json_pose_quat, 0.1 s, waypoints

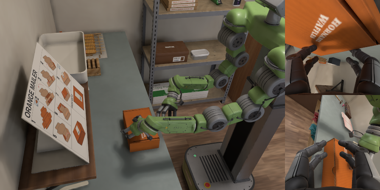R 500 55 892, 44 76 -48, 72 2 70, 30, tips 19 -23 147, 18 23 147, -18 28 148, -18 -23 147. L 681 33 872, 27 -65 -71, 80 57 -21, 82, tips 18 49 146, 18 -49 146, -18 -48 147, -18 48 147. Base. Camera 824 924 1889, -16 -74 -66, -98 19 3
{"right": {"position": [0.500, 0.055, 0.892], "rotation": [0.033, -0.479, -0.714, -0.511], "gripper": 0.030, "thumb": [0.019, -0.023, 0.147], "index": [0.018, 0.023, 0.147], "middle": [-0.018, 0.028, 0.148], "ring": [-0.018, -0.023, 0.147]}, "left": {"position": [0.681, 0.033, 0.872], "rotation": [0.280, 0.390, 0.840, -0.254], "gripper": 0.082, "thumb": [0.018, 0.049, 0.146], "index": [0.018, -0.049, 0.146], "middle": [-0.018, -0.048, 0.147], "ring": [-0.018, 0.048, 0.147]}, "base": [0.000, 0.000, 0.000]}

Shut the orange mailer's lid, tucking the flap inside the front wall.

{"right": {"position": [0.501, 0.055, 0.901], "rotation": [0.050, -0.492, -0.714, -0.495], "gripper": 0.029, "thumb": [0.019, -0.023, 0.146], "index": [0.018, 0.022, 0.147], "middle": [-0.018, 0.023, 0.147], "ring": [-0.018, -0.023, 0.146]}, "left": {"position": [0.680, 0.030, 0.868], "rotation": [0.290, 0.400, 0.839, -0.228], "gripper": 0.067, "thumb": [0.018, 0.048, 0.146], "index": [0.018, -0.045, 0.147]}}
